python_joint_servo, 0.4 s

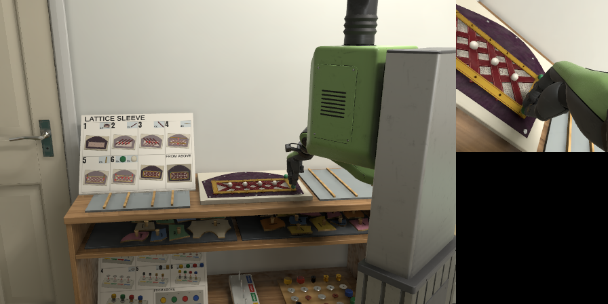R joints -7 26 128 -89 42, 421 -301 60, 3 -3 -100, 85 -53 4, 0, tips 15 41 125, 24 51 126, 6 53 125, -10 40 66. Torso joints 750. Base. Camera -391 801 548, 69 -67 -27, -69 -72 0
arm.servo_j([-0.122, 0.452, 2.228, -1.555, 0.740])
arm.gripper.move(0.000)
arm.move_thumb(0.015, 0.041, 0.125)
arm.move_index(0.024, 0.051, 0.126)
arm.move_middle(0.006, 0.053, 0.125)
arm.move_ring(-0.010, 0.040, 0.066)
torso.move(0.750)
base.move(0.000, 0.000, 0.000)

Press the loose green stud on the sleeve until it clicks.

arm.servo_j([-0.134, 0.449, 2.205, -1.518, 0.735])
arm.move_thumb(0.016, 0.049, 0.122)
arm.move_index(0.023, 0.047, 0.124)
arm.move_middle(0.006, 0.050, 0.124)
arm.move_ring(-0.010, 0.040, 0.063)
